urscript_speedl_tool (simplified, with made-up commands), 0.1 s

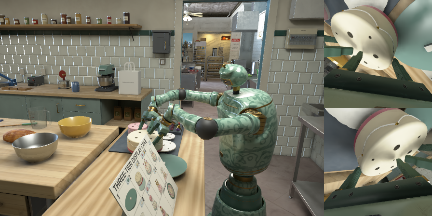R -105 492 1320, -35 75 -56, 58 -29 -76, 102. L -50 493 1199, -56 81 17, 22 34 -91, 84. Base. Camera 637, 0 26 97, 100 -1 0

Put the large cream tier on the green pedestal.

right: speedl(in_tool([0.000, 0.034, 0.015, 0.00, 0.00, 0.00]), a=5)
right: rq_move(28)
left: speedl(in_tool([0.006, 0.032, -0.016, 0.00, 0.00, 0.00]), a=5)
left: rq_move(69)
set_base([0.000, 0.000, 0.00])
